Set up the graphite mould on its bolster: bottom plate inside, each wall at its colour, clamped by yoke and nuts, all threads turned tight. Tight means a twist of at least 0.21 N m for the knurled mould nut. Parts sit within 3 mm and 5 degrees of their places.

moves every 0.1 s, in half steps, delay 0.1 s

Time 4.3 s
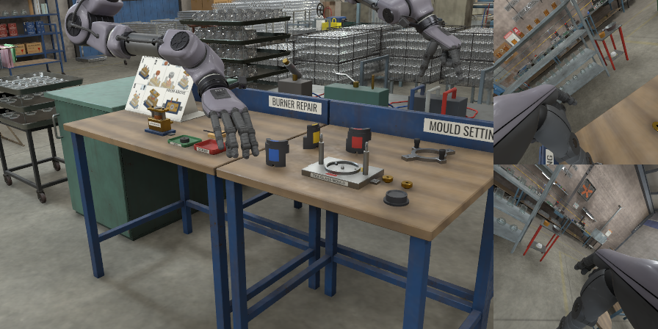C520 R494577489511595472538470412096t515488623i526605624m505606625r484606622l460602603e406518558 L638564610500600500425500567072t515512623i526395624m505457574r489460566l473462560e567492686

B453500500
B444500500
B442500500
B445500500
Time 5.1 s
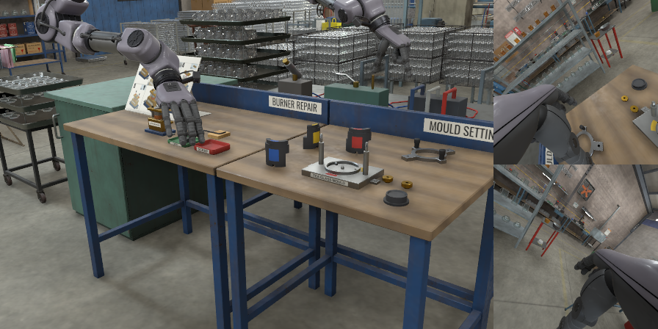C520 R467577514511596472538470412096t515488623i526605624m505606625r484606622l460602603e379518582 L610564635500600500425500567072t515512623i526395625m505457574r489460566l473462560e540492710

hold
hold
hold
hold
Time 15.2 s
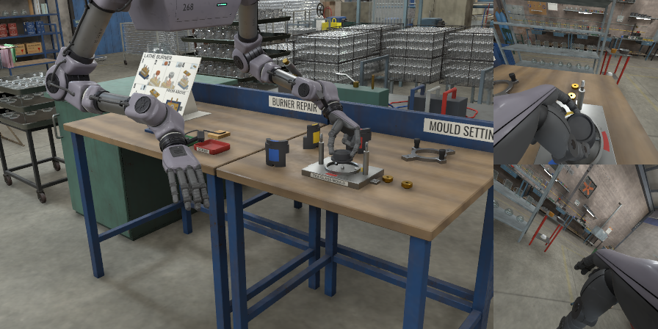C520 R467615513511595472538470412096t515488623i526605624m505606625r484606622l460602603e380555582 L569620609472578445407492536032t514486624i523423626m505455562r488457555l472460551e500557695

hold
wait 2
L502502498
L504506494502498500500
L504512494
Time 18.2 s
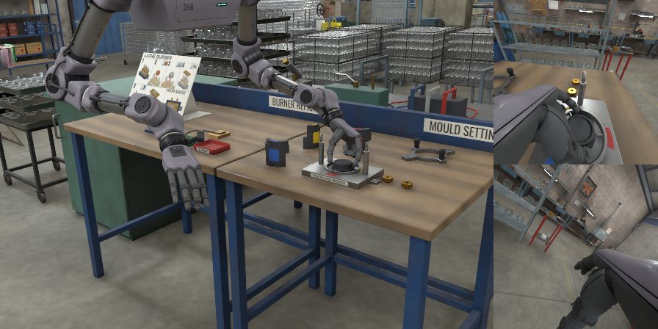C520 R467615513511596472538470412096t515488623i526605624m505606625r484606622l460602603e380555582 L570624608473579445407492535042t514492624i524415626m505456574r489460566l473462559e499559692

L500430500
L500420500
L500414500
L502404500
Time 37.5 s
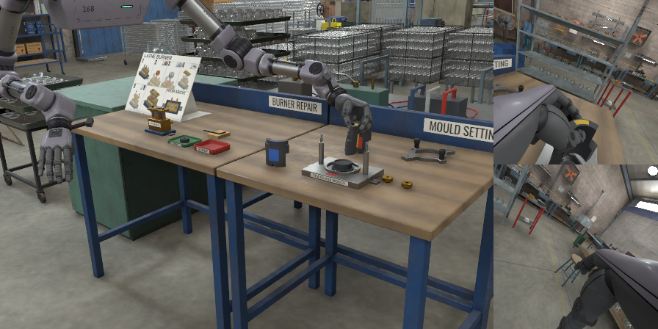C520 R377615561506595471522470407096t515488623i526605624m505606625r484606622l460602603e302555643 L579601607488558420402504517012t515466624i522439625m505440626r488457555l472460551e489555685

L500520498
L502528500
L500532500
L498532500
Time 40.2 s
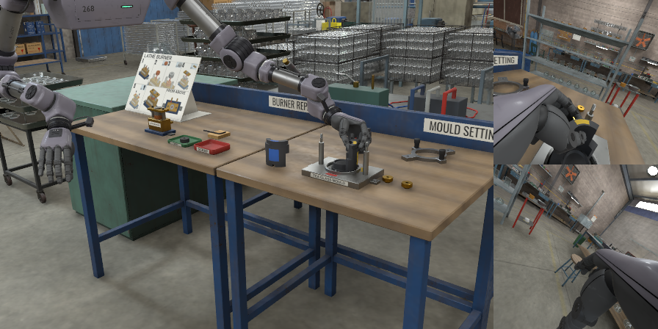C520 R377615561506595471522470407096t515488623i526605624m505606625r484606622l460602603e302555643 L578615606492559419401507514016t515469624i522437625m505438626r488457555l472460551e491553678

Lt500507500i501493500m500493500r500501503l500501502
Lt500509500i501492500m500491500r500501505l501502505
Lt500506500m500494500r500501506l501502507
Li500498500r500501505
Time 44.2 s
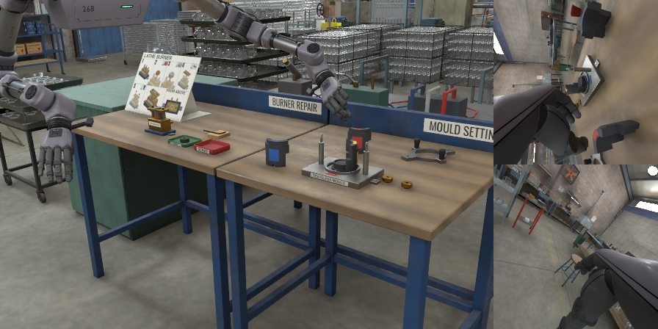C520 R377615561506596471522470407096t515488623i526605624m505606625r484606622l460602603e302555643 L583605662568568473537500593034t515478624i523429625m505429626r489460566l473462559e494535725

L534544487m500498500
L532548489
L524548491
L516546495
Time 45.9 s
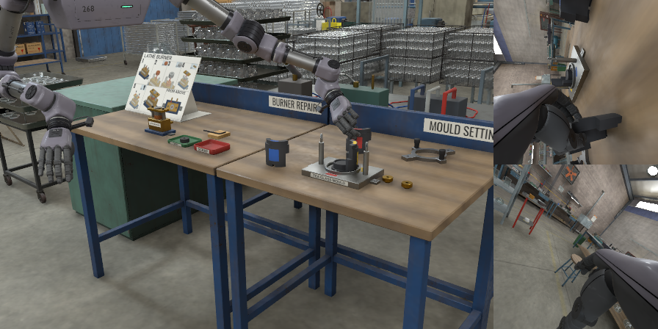C520 R377615561506595471522470407096t515488623i526605624m505606625r484606622l460602603e302555643 L590620659568568473537500593016t515468625i522437626m505437626r489460566l473462559e501540698

Lt502476490i499512496m500512494r500500497l500500498
Lt505463480i498519491m500519489
L502498500t505462478i498521490m500520489r500500497l500500498
L502486500t505462479i498522490m500521489r500500497l500500498
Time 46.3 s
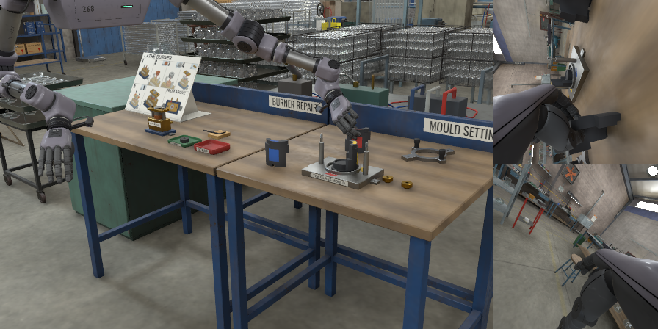C520 R377615561506595471522470407096t515488623i526605624m505606625r484606622l460602603e302555643 L590620659568568473537500593010t516464623i522438625m505439624r489460563l473462557e502540698

L500470498i498523490l500500498
L498448498500502500500r500500497l500500498
L496424494r500499497l500500498
L496398486500504498500
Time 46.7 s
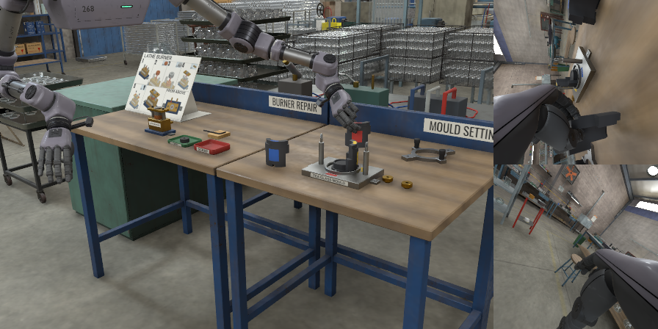C520 R377615561506596471522470407096t515488623i526605624m505606625r484606622l460602603e302555643 L589611659567569472538500593010t516464623i522438625m505439625r489460559l473462555e498540710

L489384478t504464481i498522491m500520490r500499498l500499498
L485378469498506500500
L481376461498508500500t504465481r500499498l500499498
L478378453498508500500
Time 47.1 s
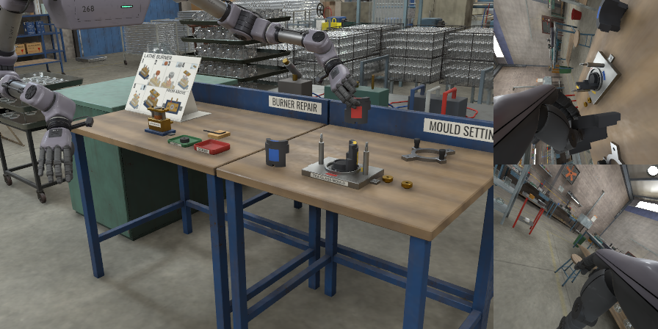C520 R377615561506596471522470407096t515488623i526605624m505606625r484606622l460602603e302555643 L586586653567568470541500591010t515464623i522439625m505439625r488459557l473461552e498528726

L476386449500508500500t504467483i498520491m500519490r500499499l500499499
L472394441500510500500t504468484i498520492m500518491l500499499
L468400433498514500500i498519492r500499500
L461414419498516500500
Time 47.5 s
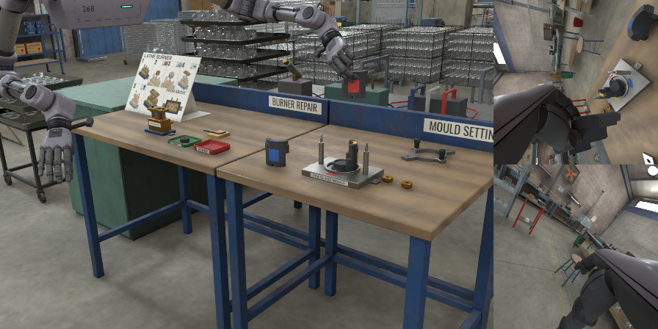C520 R377615561506596471522470407096t515488623i526605624m505606625r484606622l460602603e302555643 L580564641564568465548500588011t515464623i522439625m505439625r488457556l472460551e502516730

L455436408500516500500t504469485m500517491
L448474398500516500500
L450510398498518500500
L455548406498516500500
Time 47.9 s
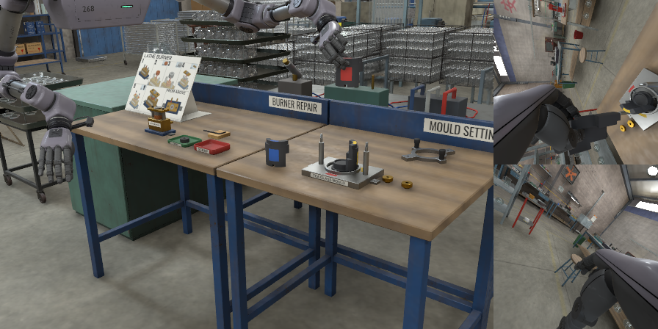C520 R377615561506595471522470407096t515488623i526605624m505606625r484606622l460602603e302555643 L570557621559569458558500582011t516464623i522439625m505439625r488457556l472460551e501532717

L461576419498514498500
L466600433500512500500
L474608449500508500500
L481614463500506500500
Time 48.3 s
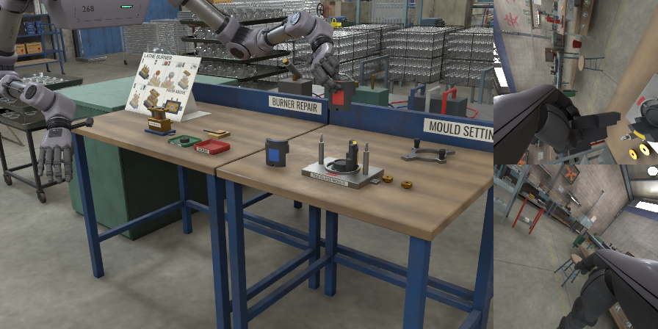C520 R377615561506595471522470407096t515488623i526605624m505606625r484606622l460602603e302555643 L563576606555568453565501576011t516465623i522439625m505439625r488457556l472460551e493549698

L485606474500504498500
L489590484
L494572490500502500500
L498548494
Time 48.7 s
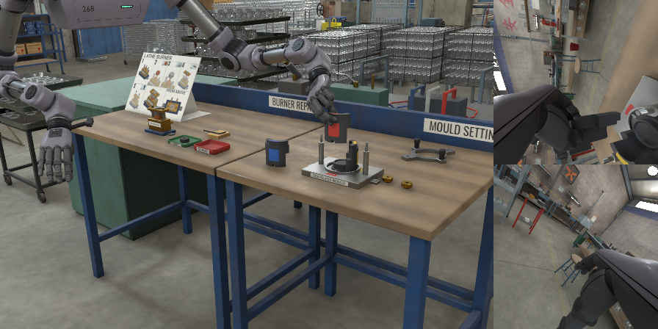C520 R377615561506595471522470407096t515488623i526605624m505606625r484606622l460602603e302555643 L561595602555568451566500575011t516465623i522439625m505439625r488457556l472460551e488555690

L500532498
L500518500
L500510500
hold
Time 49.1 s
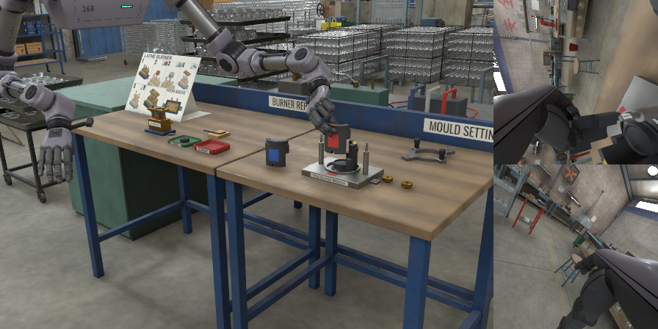C520 R377615561506596471522470407096t515488623i526605624m505606625r484606622l460602603e302555643 L561601601554568451567501575011t516465623i522439625m505439625r488457556l472460551e487556688

hold
hold
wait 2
L508502498504512502500
L512506496506520502500t503469486
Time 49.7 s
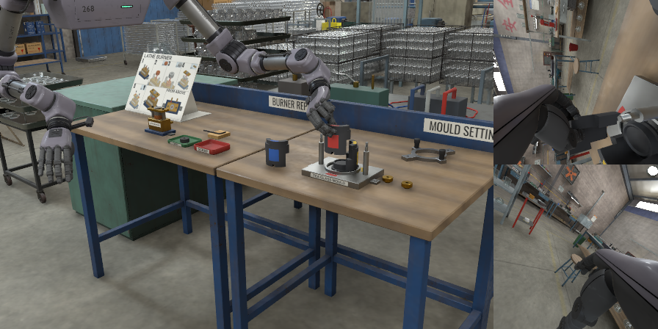C520 R377615561506596471522470407096t515488623i526605624m505606625r484606622l460602603e302555643 L561601601553569450569500573011t516465623i522439625m505439625r488457556l472460551e488555686

L512510496502516502500
L502522498
L498532502
L500532502t503470486m500516492
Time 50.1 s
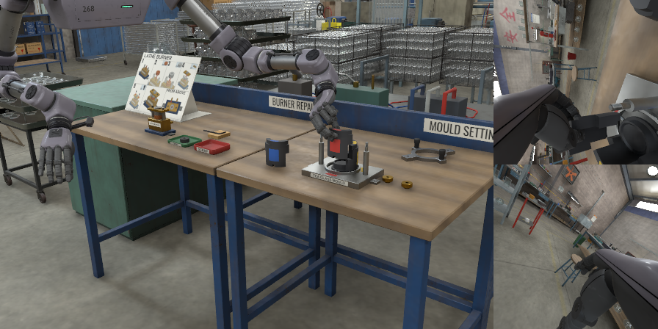C520 R377615561506596471522470407096t515488623i526605624m505606625r484606622l460602603e302555643 L562605600548570447574500568011t515465624i522439625m505439625r488457556l472460551e491553681

L502530502502500500500
L500528500
L500522500
L502514500
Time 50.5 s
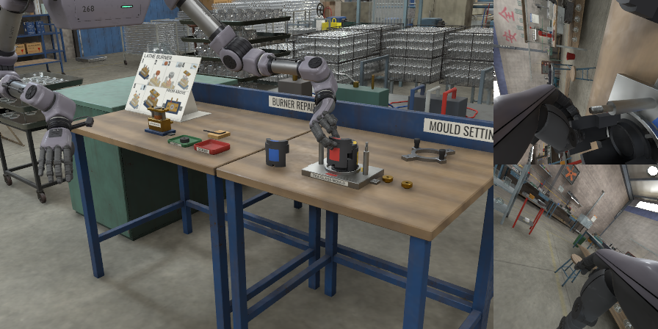C520 R377615561506595471522470407096t515488623i526605624m505606625r484606622l460602603e302555643 L562611601548570447574500568011t515465623i522439625m505439625r488457556l472460551e491553678

hold
L502502502
L502500504
L504502504
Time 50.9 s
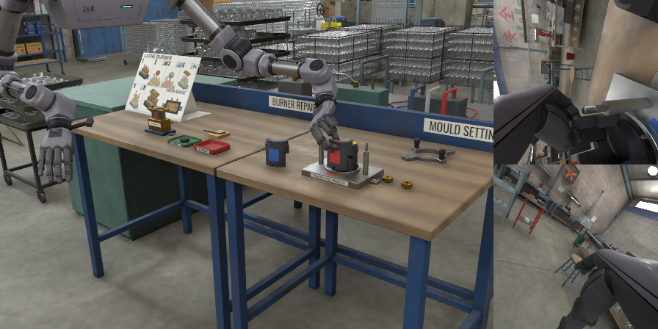C520 R377615561506596471522470407096t515488623i526605624m505606625r484606622l460602603e302555643 L562612601548570448574500568011t515465623i522439625m505439625r488457556l472460551e491553678

L502504502
L502506500
L500510500
L500510500
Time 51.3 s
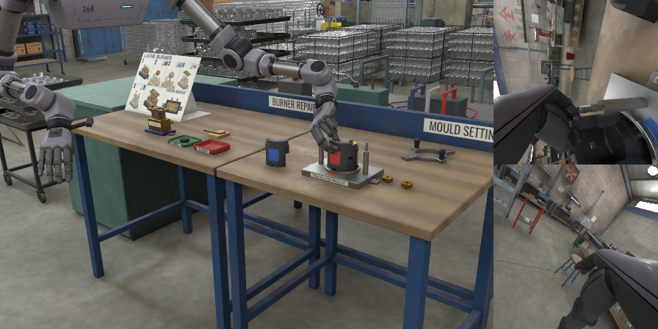C520 R377615561506595471522470407096t515488623i526605624m505606625r484606622l460602603e302555643 L563614601548570448574500568011t515465623i522439625m505439625r488457556l472460551e492552677

L500510500
L502506500
L502504500
hold
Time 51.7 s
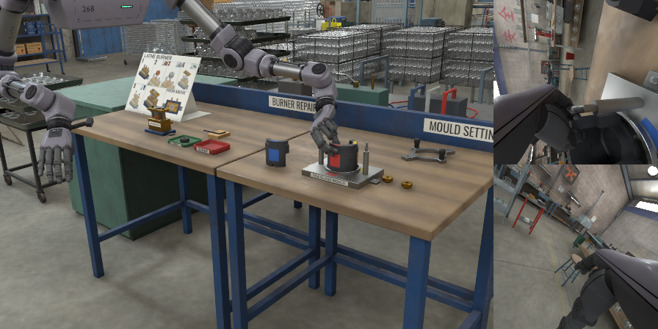C520 R377615561506595471522470407096t515488623i526605624m505606625r484606622l460602603e302555643 L563615601548570448574500568011t515465623i522439625m505439625r488457556l472460551e492552676

L500500502
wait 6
L502500502
hold
hold
hold
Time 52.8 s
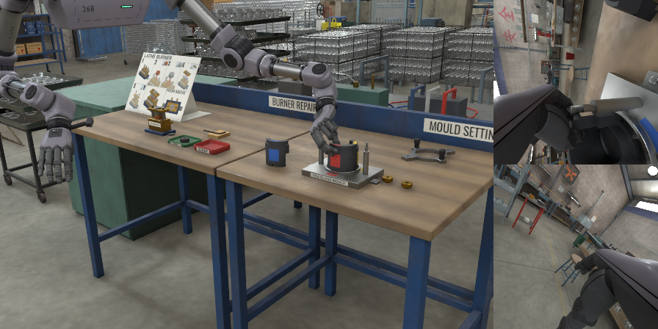C520 R377615561506595471522470407096t515488623i526605624m505606625r484606622l460602603e302555643 L563615601548570448574500568011t515465623i522438625m505439625r488457556l472460551e492552676

Lt501484494i499510496m500509496
Lt501500500i500501500m500501500
Lt500501500i500499500m500499500
hold
Lt499500500i500499500m500499500
Lt500501500
Lt500505500i500496500m500496500
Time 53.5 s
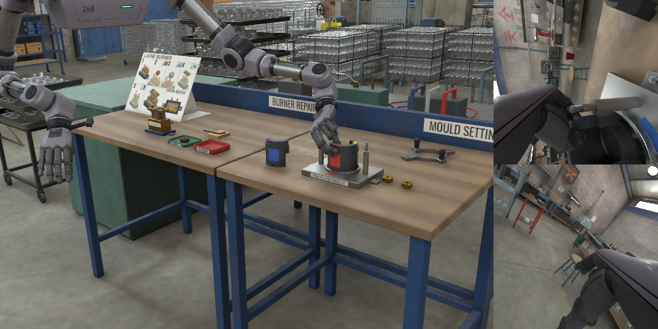C520 R377615561506595471522470407096t515488623i526605624m505606625r484606622l460602603e302555643 L563615602548570448574500568016t515467624i522436626m505437625r488457556l472460551e492552676

Lt500511500i501491499m500491499r500502504l500501504
Lt500509500m500491499r500503506
L500500498i500496500m500496500r500503507l500501504
Li500500501r500501506l500501504
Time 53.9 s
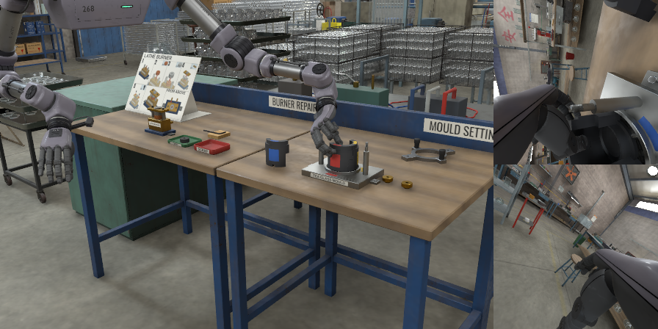C520 R377615561506595471522470407096t515488623i526605624m505606625r484606622l460602603e302555643 L563616602548570448574500568034t515476624i523428625m505428625r489460562l473461555e492552676

Ll500501504
hold
Lt500500501r500500501
L500490500l500500501
L500476500
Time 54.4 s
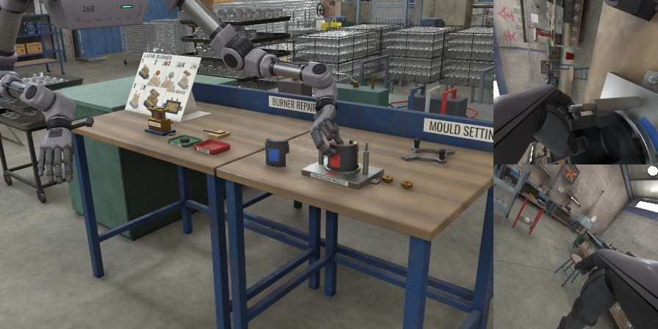C520 R377615561506595471522470407096t515488623i526605624m505606625r484606622l460602603e302555643 L563615601548570448574500568033t515477624i523429626m505429625r489460565l473462559e492552676

L500460502
L500450500
L500448500
L500456500
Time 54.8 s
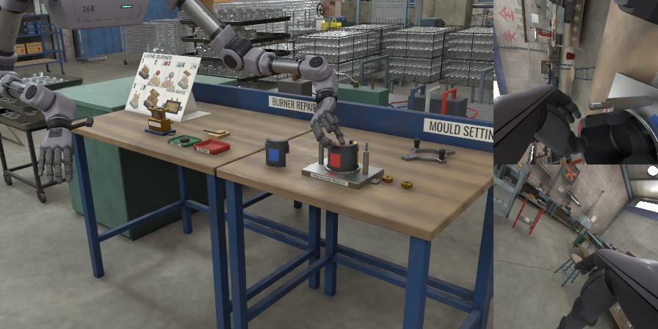C520 R377615561506596471522470407096t515488623i526605624m505606625r484606622l460602603e302555643 L563607601548570448574500568033t515477625i523429626m505429625r489460566l473462559e491553681

L500470500
hold
hold
L500500500
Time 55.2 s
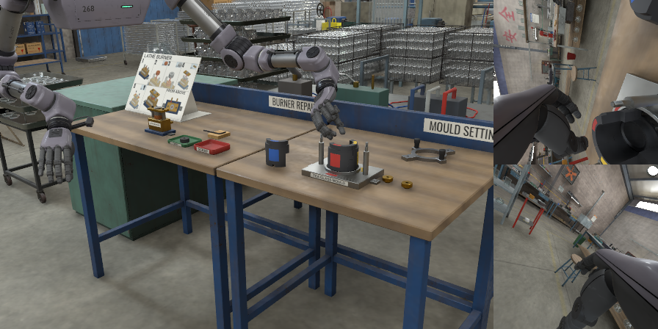C520 R377615561506595471522470407096t515488623i526605624m505606625r484606622l460602603e302555643 L563602601548570448574500568033t515477625i523429626m505429625r489460566l473462559e492553683

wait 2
R500498500
R500490500e500490500 L500490500e500490500
R500474500e500472500 L500474500e500472500
R500458500e500458500 L500458500e500458500
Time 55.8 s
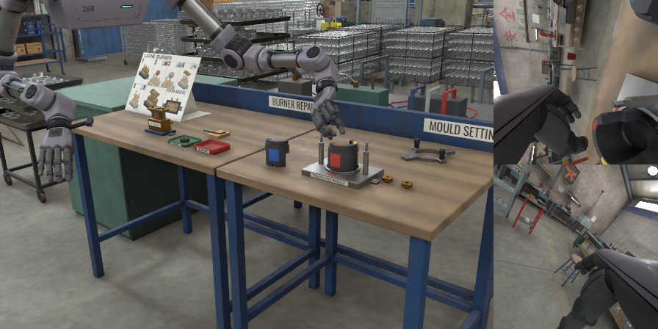C520 R377613561506596471522470407096t515488623i526605624m505606625r484606622l460602603e302553643 L563600601548570448574500568033t515477625i523429626m505429625r489460566l473462559e492550683

R500450500e498454500 L500450500e500454502
R500454500e500456500 L500454500e500456502
R500464500e502460500 L500462500e500458498
R500482500e504476502 L500480500e500474498
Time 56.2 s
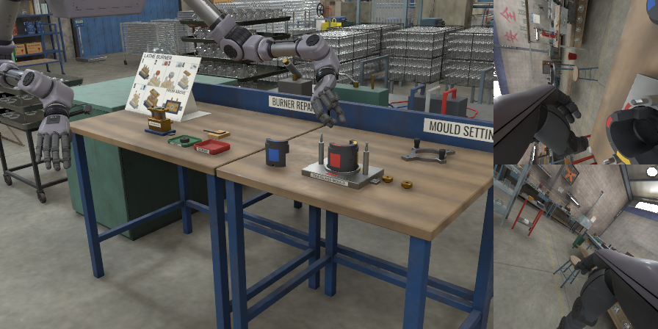C520 R377603561506595471522470407096t515488623i526605624m505606625r484606622l460602603e302544643 L563591602548570448574500568033t515477625i523429626m505429625r489460566l473462559e492541683

hold
L498502500
hold
hold
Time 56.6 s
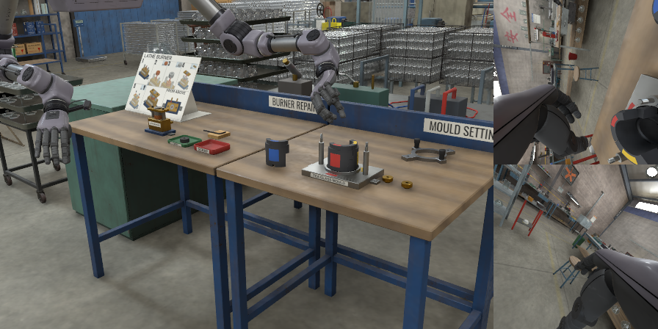C520 R377602561506596471522470407096t515488623i526605624m505606625r484606622l460602603e302543643 L563589601548570448574500568033t515477625i523429626m505429625r489460566l473462559e492540683

L496502502502490502500t500501500
L488504504504476504500t500502500i500498500m500498501
L478506507504462506500m500498501
L474508511506452508500m500498500
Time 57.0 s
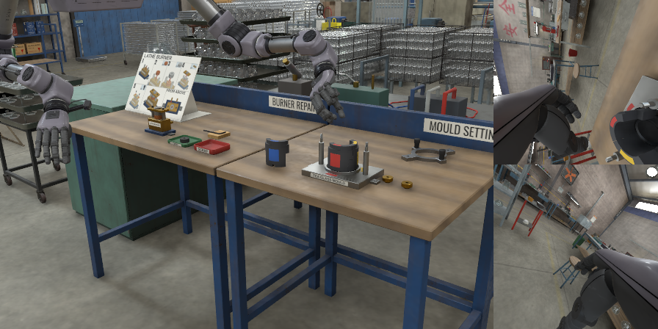C520 R377602561506596471522470407096t515488623i526605624m505606625r484606622l460602603e302543643 L561590602552572455566500575035t515478625i523428626m505428626r489460566l473462559e487544687

L474508513506444510500
L472508511504438512500
L470506511502434514500
L470508513502434514500
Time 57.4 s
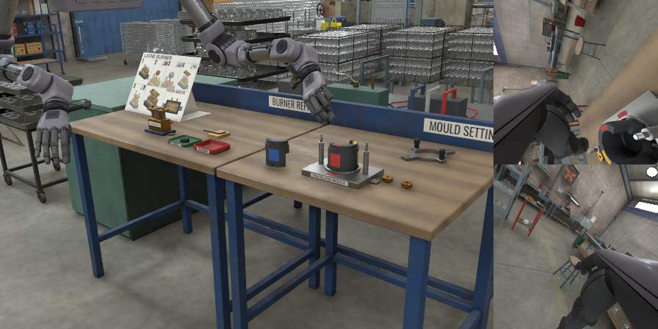C520 R377602561506596471522470407096t515488623i526605624m505606625r484606622l460602603e302543643 L556592606560578481531500595037t515479625i523427626m505427625r489460566l473462559e473552688

L470508515503430516500
L470510515501428516500
L472512515499428516500
L473514517497428516500
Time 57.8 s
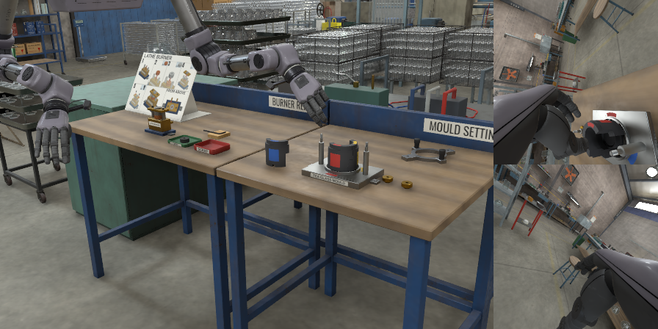C520 R377602561506595471522470407096t515488623i526605624m505606625r484606622l460602603e302543643 L550593610553585509482501598037t515479625i523427626m505427625r489460566l473462559e461558681

L473512517495428516500
L473510517494428514500
L473512519492426512500
L473514521490428512500
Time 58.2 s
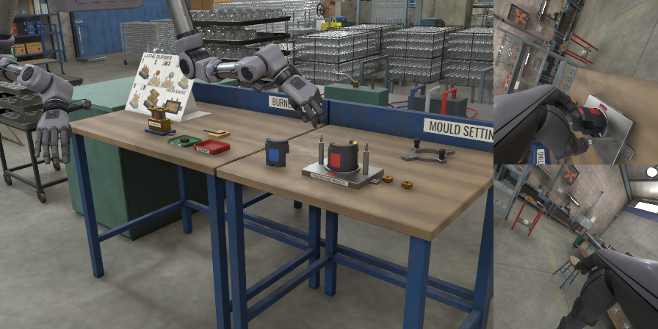C520 R377602561506595471522470407096t515488623i526605624m505606625r484606622l460602603e302543643 L544596614533590527436501577037t515479625i523427626m505427625r489460566l473462559e453559673

L475512521488430510500
L475510523486428508500
L473510521486428506500
L473512523486428506500
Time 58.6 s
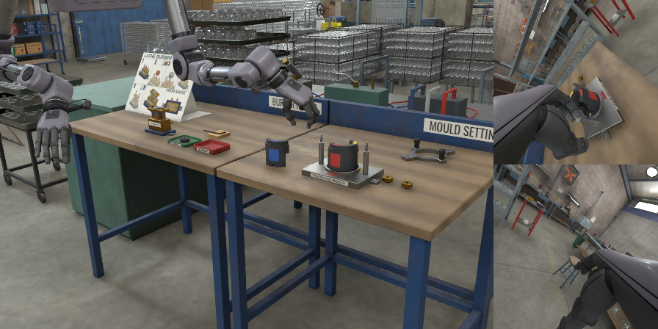C520 R377602561506595471522470407096t515488623i526605624m505606625r484606622l460602603e302543643 L537598619512595529407501536037t515479625i523427626m505427625r489460566l473462559e450559669

L473512523484430505500
L473512525484430501500
L471512525486430498500
L471510523486428496500
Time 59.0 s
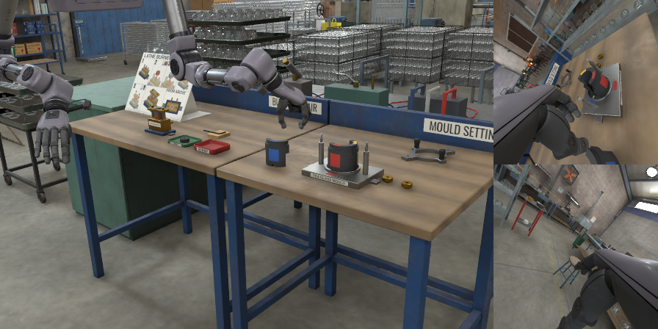C520 R377602561506596471522470407096t515488623i526605624m505606625r484606622l460602603e302543643 L531601624497598520401500486037t515479625i523427626m505427625r489460566l473462559e448559666

L471510523486428494500
L471512523486430494500
L471512523488432492500
L473510521490436490500
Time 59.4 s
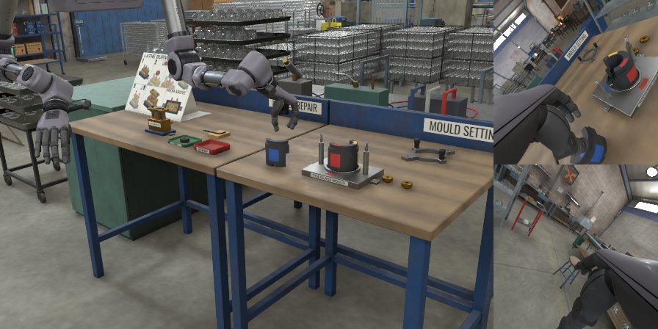C520 R377602561506596471522470407096t515488623i526605624m505606625r484606622l460602603e302543643 L525603628494600507420500440037t515479625i523427626m505427625r489460566l473462559e447559665

L475508519492444490500
L478508515494454494500
L486504510496468496500
L492502506498480498500
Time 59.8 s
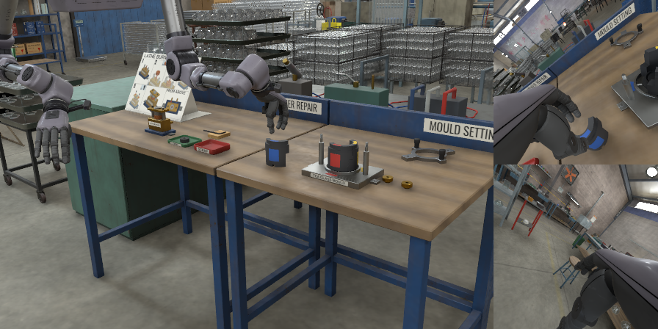C520 R377602561506596471522470407096t515488623i526605624m505606625r484606622l460602603e302543643 L520605631499600500448499415037t515479625i523427626m505427625r489460566l473462559e446558664

L496502504500490498500
L498502502
L500500500500498500500
hold
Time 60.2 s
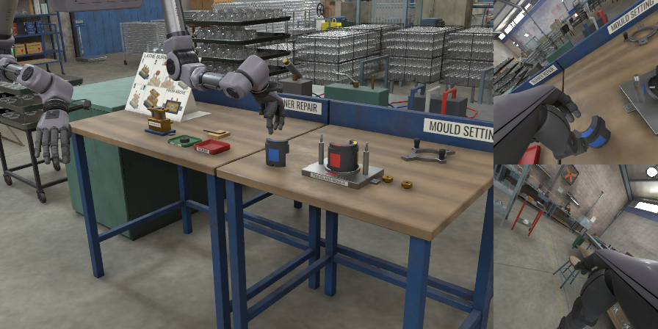C520 R377602561506595471522470407096t515488623i526605624m505606625r484606622l460602603e302543643 L519605632500600500454500411037t515479625i523427626m505427625r489460566l473462559e446558664

hold
hold
L498524500
L498546498
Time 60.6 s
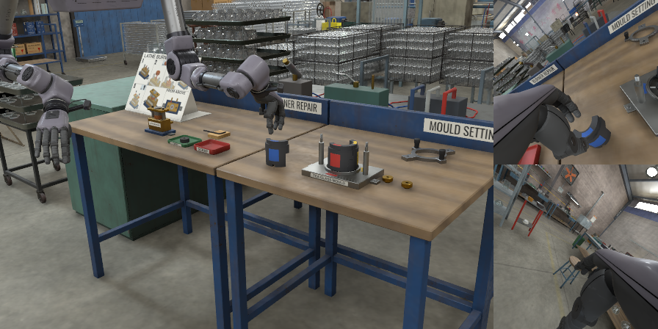C520 R377602561506595471522470407096t515488623i526605624m505606625r484606622l460602603e302543643 L519606632500600500454500411037t515479625i523427626m505427625r489460566l473462559e446558664

L498558498
L500556498
L500544500
L500530502
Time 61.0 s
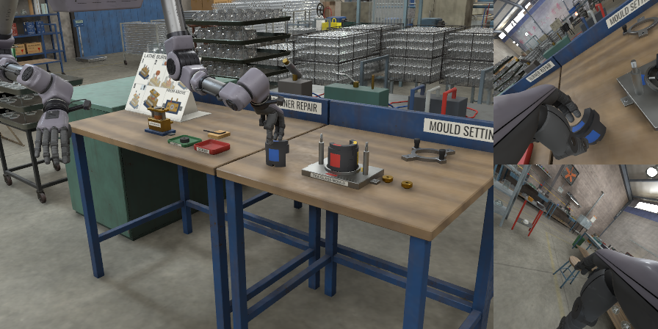C520 R377602561506595471522470407096t515488623i526605624m505606625r484606622l460602603e302543643 L519617632500600500454500411037t515479625i523427626m505427625r489460566l473462559e447558663

L500516500
L500510500
hold
hold
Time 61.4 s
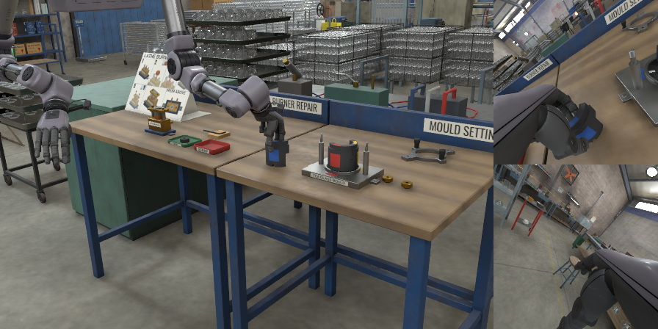C520 R377602561506595471522470407096t515488623i526605624m505606625r484606622l460602603e302543643 L519620632500600500454500411037t515479625i523427626m505427625r489460566l473462559e447558663

hold
Lt500495500i500505500m500504500
Lt500492500i499508500m500507500
Lt500489500i499511500m500510500
Lt500489500i499507500m500511500
